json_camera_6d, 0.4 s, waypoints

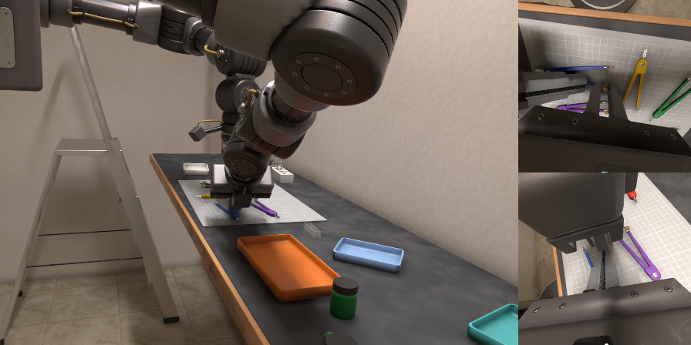R -48 63 829, -17 49 85, 98 2 18, 5. L -55 49 873, -6 98 21, -20 -22 95, 14. Base. Camera 257, 6 -98 -21
{"right": {"position": [-0.048, 0.063, 0.829], "rotation": [-0.068, -0.871, 0.487, 0.984, 0.023, 0.178], "gripper": 0.005}, "left": {"position": [-0.055, 0.049, 0.873], "rotation": [-0.977, -0.014, -0.212, -0.204, -0.219, 0.954], "gripper": 0.014}, "base": [0.000, 0.000, 0.000]}

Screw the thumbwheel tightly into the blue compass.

{"right": {"position": [-0.048, 0.064, 0.829], "rotation": [-0.068, -0.870, 0.488, 0.984, 0.023, 0.177], "gripper": 0.000}, "left": {"position": [-0.055, 0.049, 0.874], "rotation": [-0.979, -0.017, -0.203, -0.195, -0.219, 0.956], "gripper": 0.000}, "base": [0.000, 0.000, 0.000]}
